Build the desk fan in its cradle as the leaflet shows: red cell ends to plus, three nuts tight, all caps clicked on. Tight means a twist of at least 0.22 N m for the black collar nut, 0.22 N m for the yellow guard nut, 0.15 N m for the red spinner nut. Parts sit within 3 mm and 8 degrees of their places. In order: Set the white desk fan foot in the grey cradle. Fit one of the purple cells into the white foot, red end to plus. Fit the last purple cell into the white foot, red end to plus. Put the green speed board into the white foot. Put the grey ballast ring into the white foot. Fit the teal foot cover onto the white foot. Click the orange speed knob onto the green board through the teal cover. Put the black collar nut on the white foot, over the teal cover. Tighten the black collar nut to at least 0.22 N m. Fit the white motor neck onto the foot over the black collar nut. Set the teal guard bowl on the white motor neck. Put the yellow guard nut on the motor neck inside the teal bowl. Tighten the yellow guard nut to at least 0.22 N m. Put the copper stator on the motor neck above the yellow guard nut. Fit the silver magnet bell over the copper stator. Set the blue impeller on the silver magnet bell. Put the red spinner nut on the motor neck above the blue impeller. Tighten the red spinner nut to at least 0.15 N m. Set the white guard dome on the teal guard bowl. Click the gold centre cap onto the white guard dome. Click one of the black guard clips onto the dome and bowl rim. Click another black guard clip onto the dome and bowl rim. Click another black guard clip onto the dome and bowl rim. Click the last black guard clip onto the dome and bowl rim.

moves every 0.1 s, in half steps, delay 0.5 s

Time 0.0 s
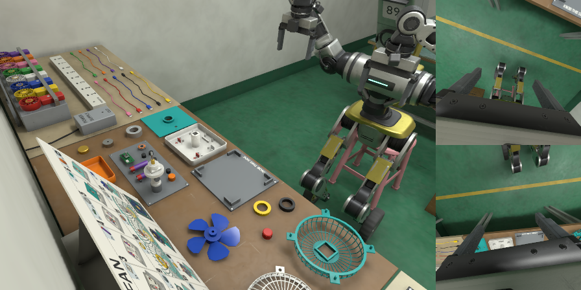C538 R568602519500600500570500429110e583569586 L622608453500600500430500571110e683586433

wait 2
R496500505500504500500
R492498513498510501500
R488496521498518501500
R482496527497526502500
R478498535497532502500
R477498543495538503500e513506540
R473498551494546502500e515508546
R472500557493552500500e513514550
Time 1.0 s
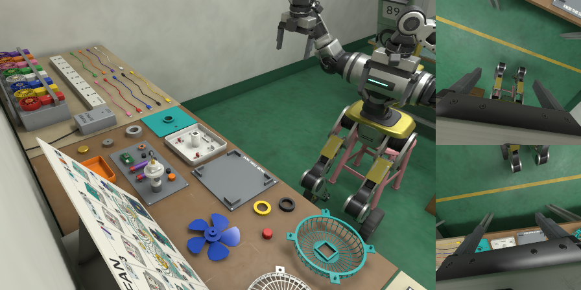C538 R567602521499600499567500426110e583570587 L622608453500600500430500571110e683586433

R472504564492556499500e511520554
R472510568490560497500e513526557
R474516570491564494500e512532558
R474522570489566491500e512538558
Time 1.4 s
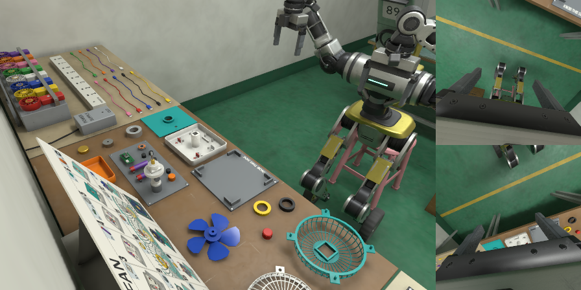C538 R563601527498600497549499413110e585571594 L622608453500600500430500571110e683586433

R476530571489568488500
R480538565490570485500
R484546558490570483500
R489554550489568478500
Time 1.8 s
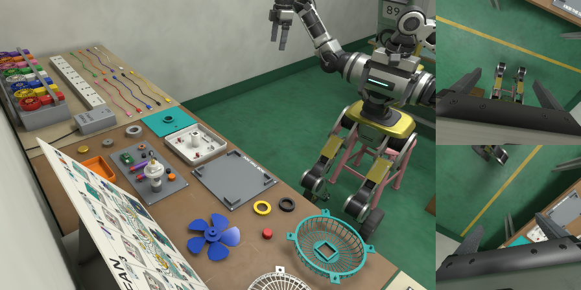C538 R557602542496600491504491400110e587575605 L622608453500600500430500571110e683586433

R492560540490566475500e493568542
R496564525492564474500e487572534
R498566511495562472500e483572524
R503566498498558470500e478570513
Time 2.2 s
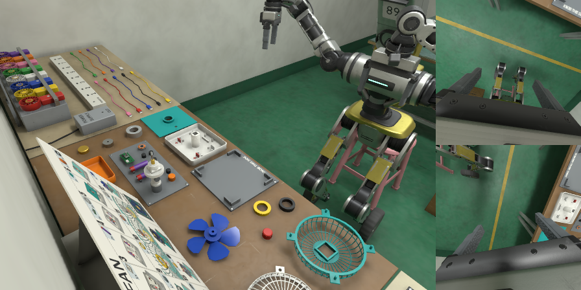C538 R552610557500599483454485412110e589585618 L622608453500600500430500571110e683586433

R508564484501552470500e472570505
R512562472504548470500e468566496
R515556462505546472500e464562487
R517552454509542474500e461554479
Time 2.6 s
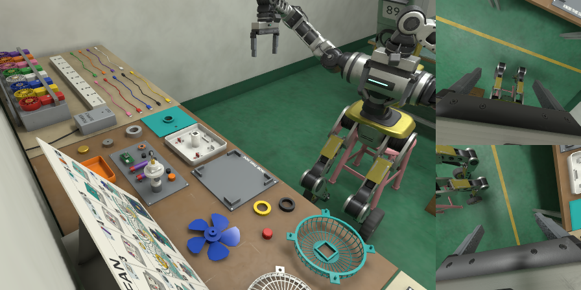C538 R550623564507596474417492445110e588599627 L622608453500600500430500571110e683586433

R522544448512538479500e458542471
R524536444516536481500e459536466
R527530444517534486500
R528524446516532488500e460522457
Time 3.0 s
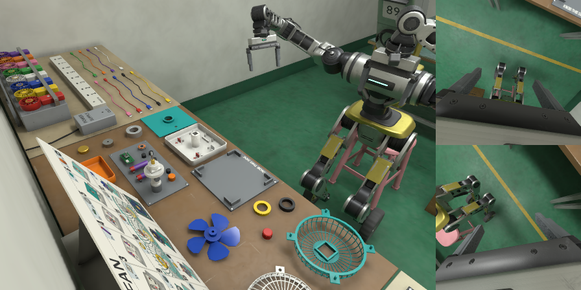C538 R552636560518594470403512481110e582614628 L622608453500600500430500571110e683586433

R529518448519530492500e462508456 Le503498500
R527516452520528498500e466500455
R529512450523530501500e465488451 Le498500501
R526508457521528505500e472484456
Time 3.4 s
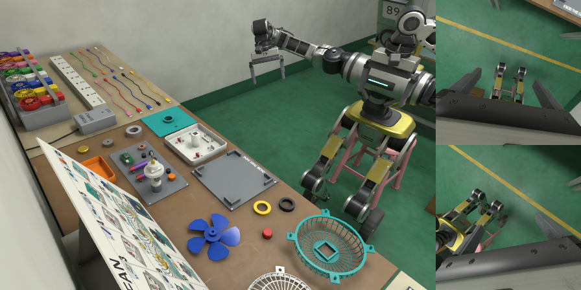C538 R557645548524593473404528510110e574624623 L622608453500600500430500571110e683586433

R521506468517526507500e478482462
R520504473516526508500e482478464
R518502477514524510500e485476469
R513502484513522511500e488478469
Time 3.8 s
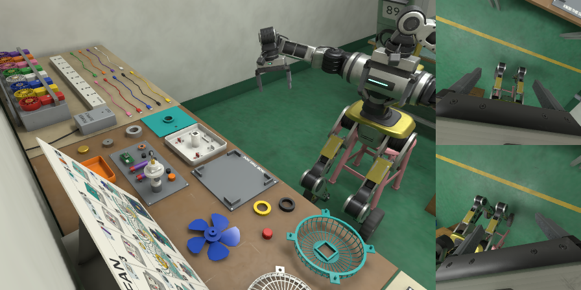C538 R563649538523596481410528534110e566627614 L622608453500600500430500571110e683586433

R510502486511520512500e490476473
R509500489510518510500e493476476
R506500491508514511500e495480482
R504500495507512510500e497482485
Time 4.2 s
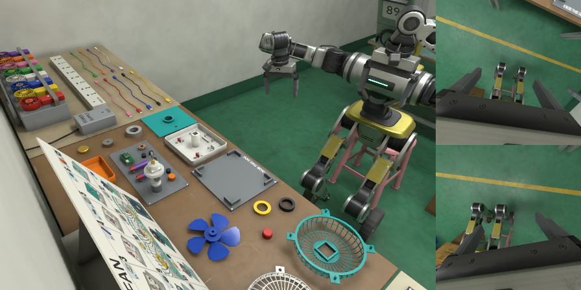C538 R567650531515598490417518554110e561622605 L622608453500600500430500571110e683586433

R505500497505510507500
R503498498503508505500
hold
hold
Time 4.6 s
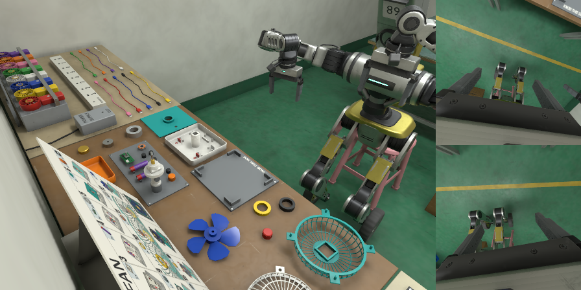C538 R569650528506600496424507565110e559617599 L622608453500600500430500571110e683585433

hold
R500498500 L500496500
R500488500e501482502 L500486500e499488498
R500472500e501466502 L500472500e499472498
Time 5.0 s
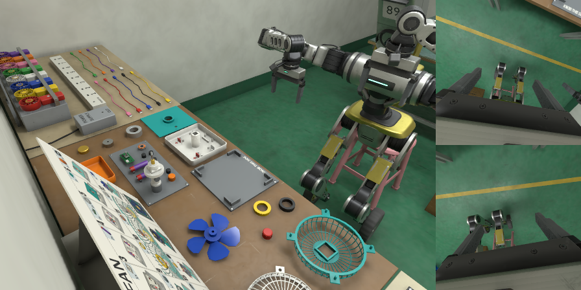C538 R570650527500600500430500571110e558615596 L622608453500600500430500571110e683586433

R500456500e500456500 L500458500e500458500
R500448500e499454498 L500448500e498452504
R500446500e500452497 L500444500e498452504
R500452500e500454500 L500452500e498456501
R500458500e500456500 L500458500e500456500
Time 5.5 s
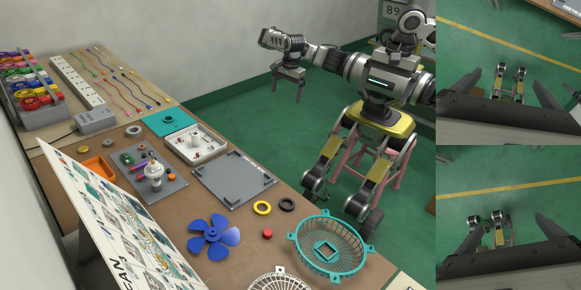C538 R570649527500600500430500571110e558613596 L622607453500600500430500571110e683585433

R500460500e500458500 L500460500e502458499
R500458500e500458500 L500458500e500458500
R500458500e500458500 L500460500e500458500
R500464500e500460500 L500464500e502460499
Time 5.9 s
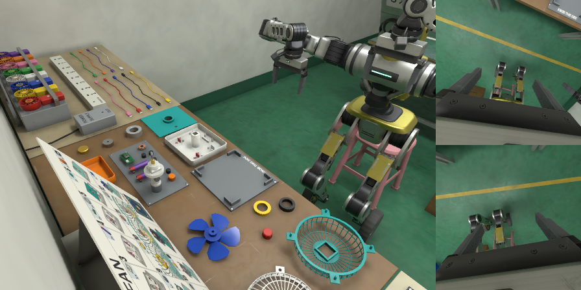C538 R570639527500600500429500571110e558603596 L622596453500600500430500571110e682575434

R500476500e500468503 L500476500e502468496
hold
hold
L500500500
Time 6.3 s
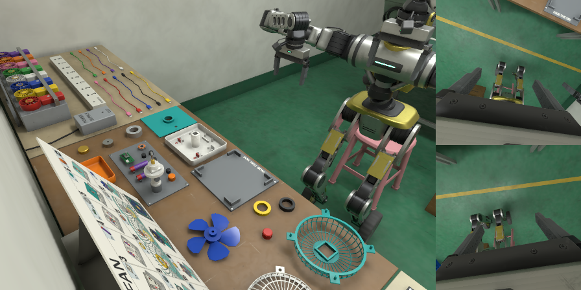C538 R570629527500600500429500571110e558594596 L622587453500600500430500571110e682566434

hold
hold
B501500499
B505500491
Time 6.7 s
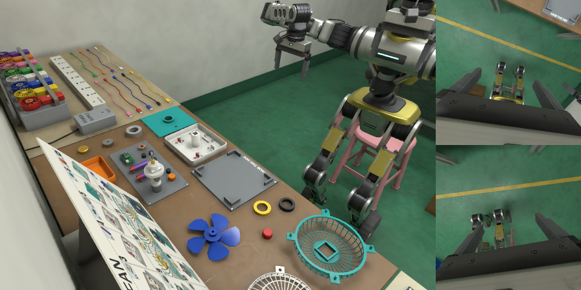C538 R570624527500600500429500571110e558588596 L622582453500600500430500571110e683560433

B512500479
L497500500 B519499465
B526499454
B532498443
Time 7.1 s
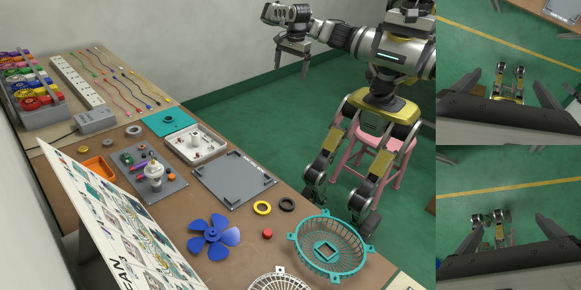C538 R570624527500600500429500571110e558588596 L622582453500600500430500571110e683560433

R500500503 L497500500 B537498435
R500502503500502500500 B541498428
B543497424
R500500500 B543497423
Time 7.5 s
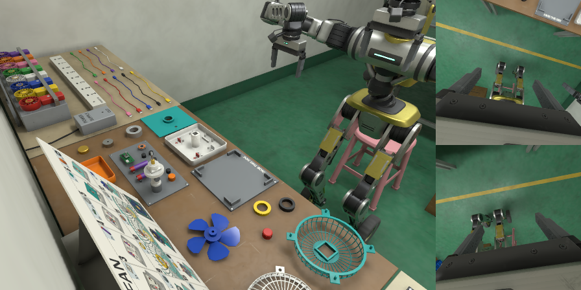C538 R565624531500600500435500576110e558588599 L611582453500600500435500576110e674560430

L500500503 B542497425
B540497428
B537497433
B533498442
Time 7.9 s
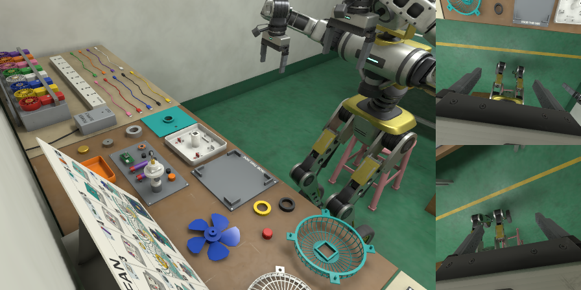C538 R553624543500600500452500588110e560588611 L583582457500600500452500588110e641560423

B527499452
R500498497 B520499464
L503500498 B513500476
B506500489
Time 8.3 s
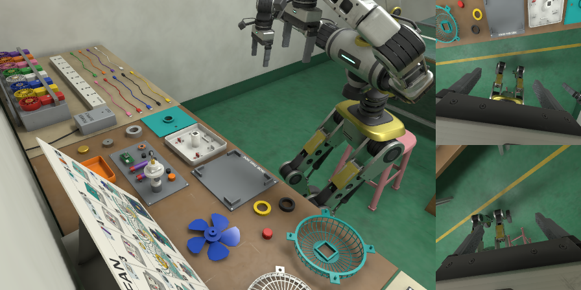C538 R543624558500600500472500596110e565588623 L553582469500600500472500596110e602560422

R500500497500498500500 B509500498
L502498499 B521500501
B533500501
B534500500
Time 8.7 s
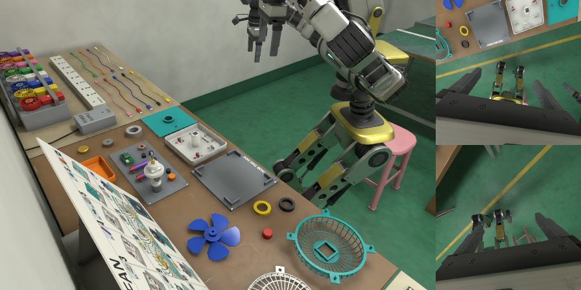C538 R539624569500600500485500599110e569588631 L537582479500600500485500599110e576560426

B523500500
B511500503
B508500513
B514501528
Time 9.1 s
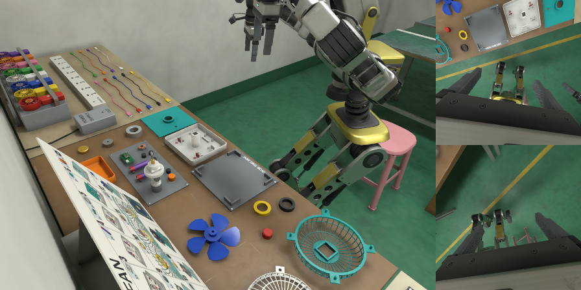C538 R533624568500600500485500599110e566588631 L531581478500600500486500599110e570560426

R496500498 L498502497 B524501543
L497502495 B533502555
B539502565
B543503571
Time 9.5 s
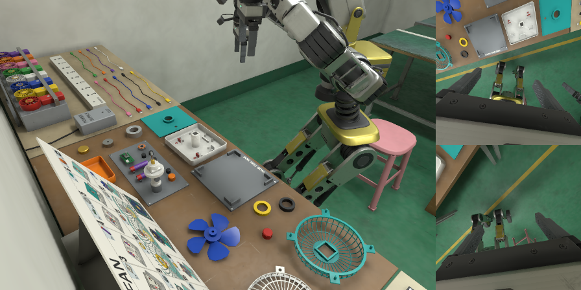C538 R524624566500600500485500599110e555588629 L522582476500600500485500599110e559560425

R499500498 B544503574
B544503573
L502500499 B541502570
B537502563
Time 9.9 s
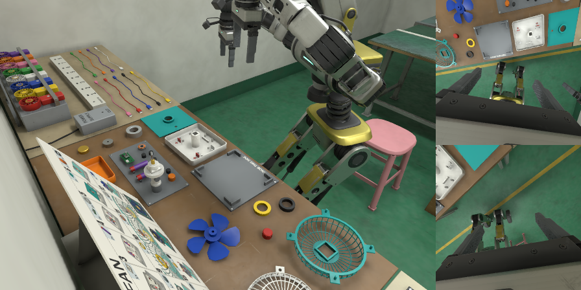C538 R507624551500600500471500596110e533588620 L517582461500600500472500596110e561560417

B531502554
B524501541
B516500527
L501498504 B507500512
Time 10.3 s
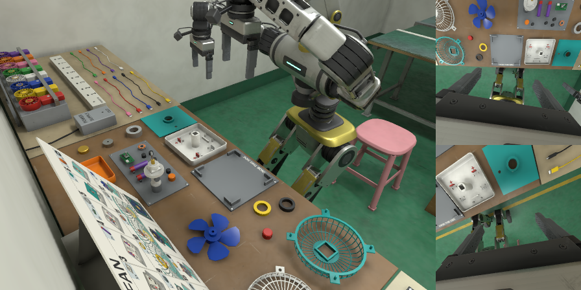C538 R483624522500600500451500587110e495588595 L513582436500600500452500588110e566560403

R501500504
L500500503
R501500502 L498500501
hold
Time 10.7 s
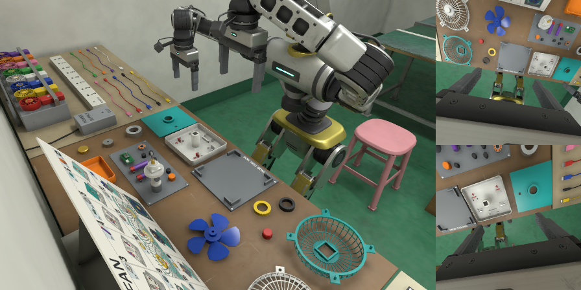C538 R472624499500600500439500579110e470588571 L514582419500600500439500580110e571560393

hold
hold
R506516491 L513516494500488500500e520498491
R511536480 L527536486500474500500e546496482
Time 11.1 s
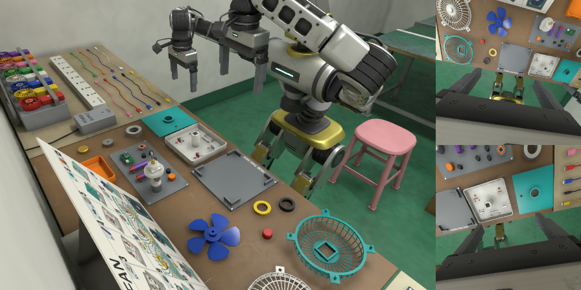C538 R471624498500600500438500579110e467588568 L514582419500600500439500579110e572560392

R519558465 L546560475500456500500e574496472
R525576455 L560576467500444500500e585510464
R530588449 L569588463500436500500e589528459
R529590448500498500460 L571592462500432500460e586540462
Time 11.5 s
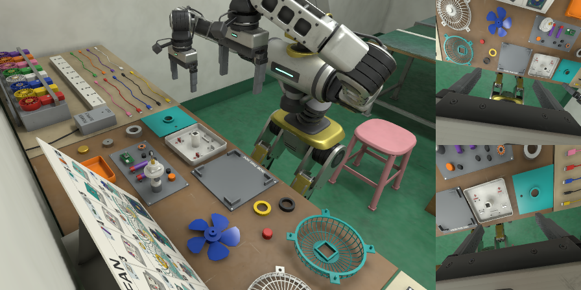C538 R471624498500600500438500579110e467588568 L514582419500600500439500579110e572560392

R525582453498498501460 L572592464500432500460e585544467
R521570461498500501460 L572592464502432499465e584550473
R516554474500500500474 L572592464502432499500e585554479
R508538484 L571592462500432500500
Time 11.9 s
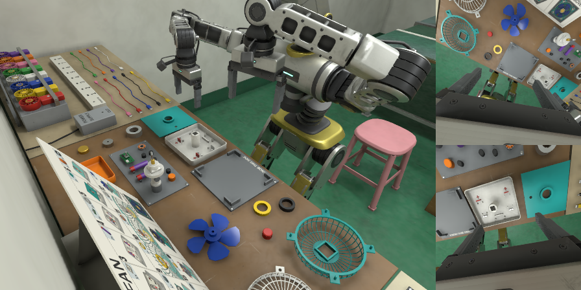C538 R475638490500600500438500579110e464590562 L524596413500600499415500553110e585560386

R504518495 L569592463500432500500
L571592465500432500500
R500500500 L572592464500432500500
L571590465500434500500
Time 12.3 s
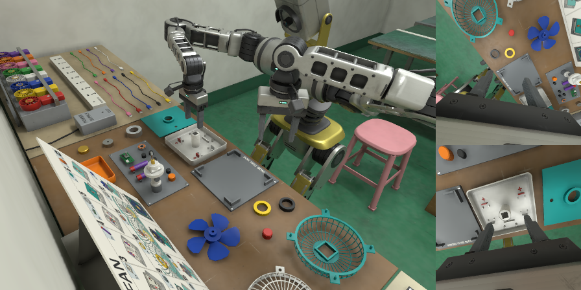C538 R481655481500600500438500578051e460594551 L540616405500600500400500505064e604569379

L565584467499440498500
L555574471499448498500
L538556481499464498500
L522540489500480500500
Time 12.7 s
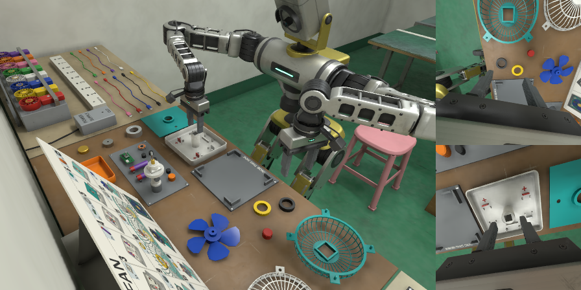C538 R482658480500600501438500578048e459596548 L553633398500600500408500462064e622584377

L509520496500492500500
L503506498
hold
hold
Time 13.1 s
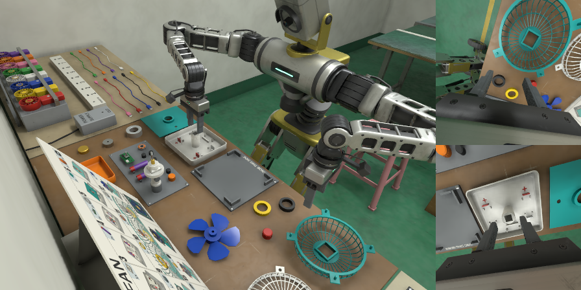C538 R481658480500600500437500578048e459596548 L568653391500600500436500423064e638598382

R500514500 L500500500
R500528500
R498540501
R500542500
R500540500
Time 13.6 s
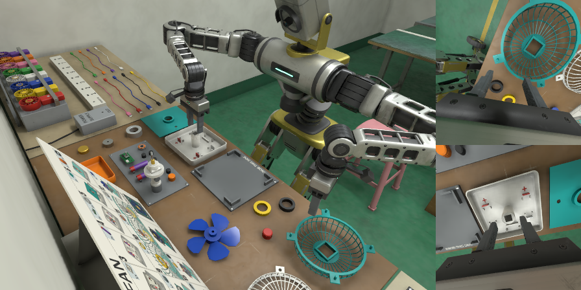C538 R481658480500600500438500578048e459596548 L570657390500600500440500420064e642601384

R500532500498500501500
R500518500
R500506500
hold
